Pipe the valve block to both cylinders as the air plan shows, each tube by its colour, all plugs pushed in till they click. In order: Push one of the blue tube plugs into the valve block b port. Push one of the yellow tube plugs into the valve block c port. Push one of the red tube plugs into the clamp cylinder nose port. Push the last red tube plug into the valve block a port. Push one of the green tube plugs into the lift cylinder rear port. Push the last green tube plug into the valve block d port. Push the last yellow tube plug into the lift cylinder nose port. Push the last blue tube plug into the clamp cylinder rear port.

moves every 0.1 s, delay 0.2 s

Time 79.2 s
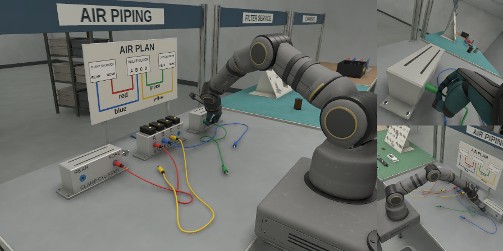C520 R523603530473593525570501572000t513531590i515546592m505537552e553519440

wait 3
R500499499t501505497i501494496m500500502
Rt501498500i500503498m500499506
R500497499t500493502i499509499m500499508
R503490498t500493502i499509500
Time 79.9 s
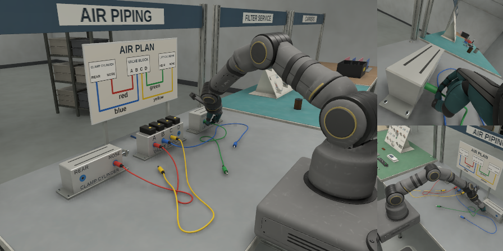C520 R524603529473593525570501572000t514530590i515546592m505537554e553518439

R506483496t500494500i499507500m500500504
R513474491t500498499i500503500
R520467485m500500502
R527464479
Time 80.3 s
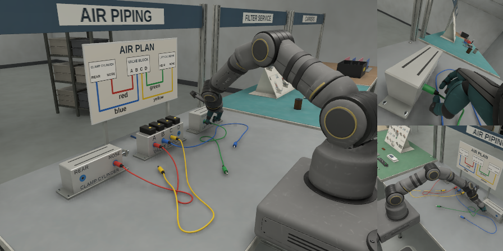C520 R524600529473593525570501572010t514523591i514556591m505536561e554516439

R530466477i500499500
R524475481
hold
R507494495
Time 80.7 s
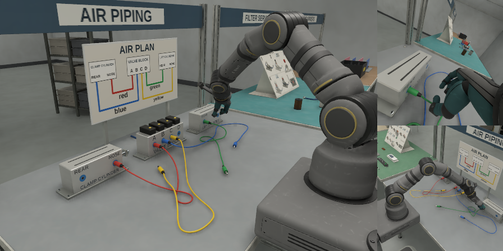C520 R532590523473593525570501572010t514523590i515556591m505536563e558506433

hold
hold
hold
Re497500498
R499500500500498499500
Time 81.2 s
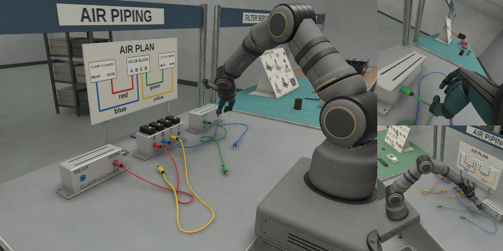C520 R535587521473593525570501572010t514523590i515555591m505536563e561501430

R496502501501493498500
R491505501501485497500e494501497
R485509500502476495500e491502496
R479512497503466493500e488503495
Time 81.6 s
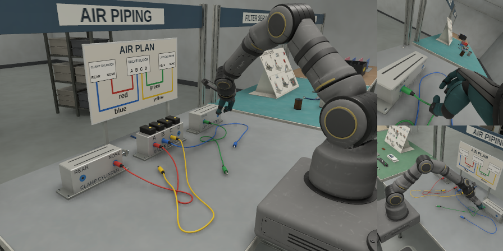C520 R534588521473593525567500574010t514523590i515555591m505536563e560501430

R474516492503457490500e486504494
R470518484503448488500e485504492
R469521473502441487500e483504490
R470523461501435486500
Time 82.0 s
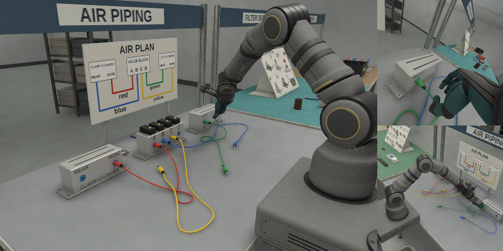C520 R528591520473595517538494592010t514523590i515555591m505536563e557502429

R474523448500430486500e480504486
R481522435498428487500e479504485
R490519425496427489500e479504483
R500514417493429492500e480504482
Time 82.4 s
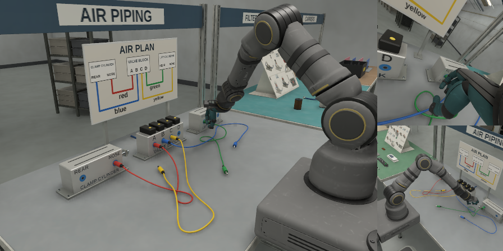C520 R519598508481598503473492596010t514523590i515555591m505536563e552503426

R509506414491432495500e481505481
R516499414489438497500e483504481
R521491419487444500500e485504482
R523486427487452502500e487504484
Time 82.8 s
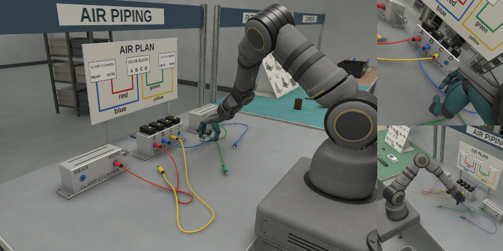C520 R519602484493599488415501553010t514523590i515555591m505536563e546504420

R523483437487460503500e489504486
R520482448488468504500e490503488
R516484461490477503500e493503491
R511488474492485503500e495502495
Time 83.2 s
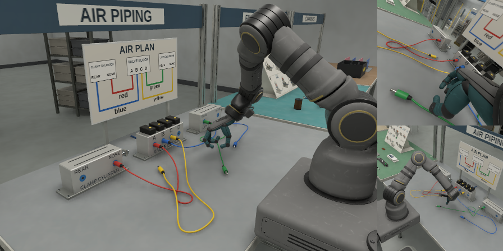C520 R525599462501597475400503506010t514523590i515555591m505536563e542505415

hold
R503497494497496501500
hold
hold
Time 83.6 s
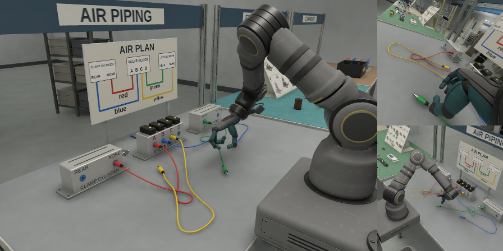C520 R529595453503595469401500490010t514523590i515555591m505536563e540505412

hold
R500510500
R500520500
R500532499500500499500
R501538499
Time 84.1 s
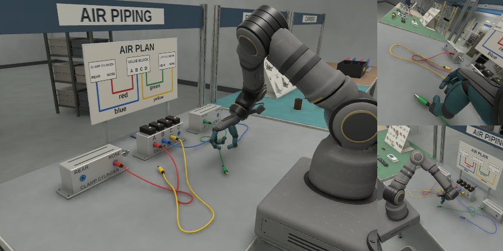C520 R529595453503595468401500489010t514523590i515555591m505536563e540506413

R501537499e489523512
R501532499
R500524500
R500517500
